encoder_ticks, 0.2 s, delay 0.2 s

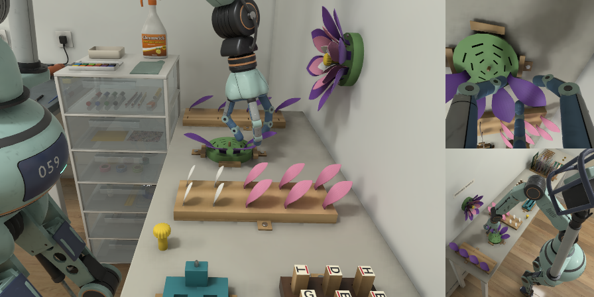R joints -22 35 111 -31 21 65, 469 164 61, 21 -7 -98, 95 -24 22, 52, tips 0 -33 146, 30 17 146, -30 17 146. Torso joints 290. Base. Camera 481 -534 365, -10 89 -44, 99 13 3
1793,2446,3306,1691,2285,2788,52,0,-33,146,30,17,146,-30,17,146,290,0,0,2048

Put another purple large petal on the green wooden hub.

1793,2453,3305,1682,2280,2797,50,0,-34,147,28,16,146,-29,17,146,290,0,0,2048
